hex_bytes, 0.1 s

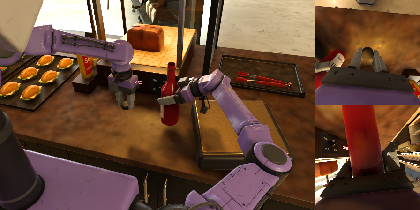R 28 562 750, -80 49 36, -41 0 -91, 78. L -124 564 700, 0 100 0, -92 0 39, 33. Camera 728, -1 63 78, 100 1 0

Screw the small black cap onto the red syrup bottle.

7CD85E8468008008004837F57EB6E48017FC77CBC4
